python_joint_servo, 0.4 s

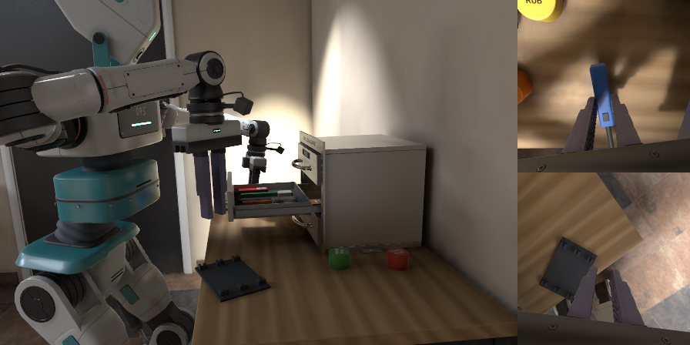R joints 101 56 -87 111 -80 99 87, 419 -252 209, 1 0 -100, -51 -86 0, 22. L joints 64 76 -74 114 -91 88 -117, 352 352 52, -13 -7 -99, 43 -90 1, 23. Torso joints 292. Base. Camera 648 -908 417, -20 96 -20, 98 20 -4
right.servo_j([1.767, 0.975, -1.512, 1.938, -1.392, 1.732, 1.512])
right.gripper.move(0.022)
left.servo_j([1.126, 1.326, -1.295, 1.991, -1.596, 1.529, -2.046])
left.gripper.move(0.023)
torso.move(0.292)
base.move(0.000, 0.000, 0.000)

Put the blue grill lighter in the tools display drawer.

left.servo_j([1.261, 1.364, -1.156, 1.848, -1.351, 1.733, -1.626])
left.gripper.move(0.014)
